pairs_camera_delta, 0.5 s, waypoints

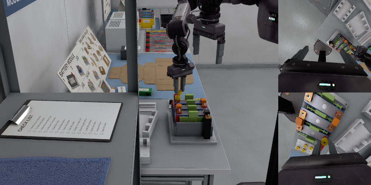R 186 -14 1556, 2 90 43, -86 23 -45, 24. L 241 -131 1192, 2 91 42, -51 -35 78, 110. Base. Camera 829, -2 -91 -42

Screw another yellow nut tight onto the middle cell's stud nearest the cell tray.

R: position x=-7 y=+31 z=-36 rotation rx=-0.7 ry=-15.7 rz=-7.0 grip=-9 | L: position x=+1 y=-1 z=+0 rotation rx=+0.0 ry=-0.1 rz=+0.1 | base forward=+0 left=+0 turn_left=+0.0
